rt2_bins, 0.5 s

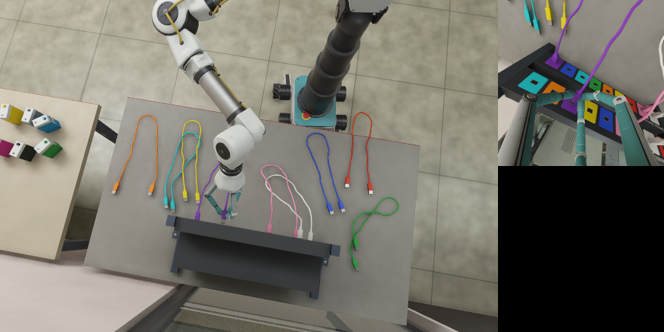R 657 -404 182, 54 -8 -84, 15 99 1, 7, tips 0 -20 198, 5 2 197, -4 2 197. Base. Camera 713 -331 1218, -20 -1 -98, -3 100 0

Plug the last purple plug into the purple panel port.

0 137 126 128 128 128 128 245 128 128 128 128 128 128 128 128 128 128 128 128
